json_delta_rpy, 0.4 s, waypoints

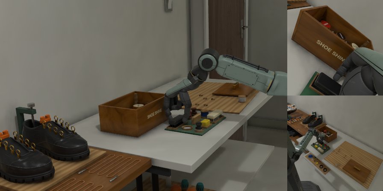R 524 -247 37, 1 0 -100, 69 -72 1, 25, tips 19 26 148, 20 87 150, 8 53 83, -13 51 73. Base. Camera 939 1102 481, -20 -95 -24, -97 22 -5

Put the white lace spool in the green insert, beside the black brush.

{"arm": {"position": {"x": -7.3, "y": -4.4, "z": 19.3}, "rotation": {"roll": 0.0, "pitch": 0.0, "yaw": 0.5}, "grip": 0.23, "thumb": {"thumb_x": 0.1, "thumb_y": -0.6, "thumb_z": 0.0}, "index": {"index_x": -1.0, "index_y": -0.2, "index_z": 0.0}, "middle": {"middle_x": -0.5, "middle_y": -0.8, "middle_z": 6.2}, "ring": {"ring_x": 0.0, "ring_y": -2.4, "ring_z": 5.7}}}
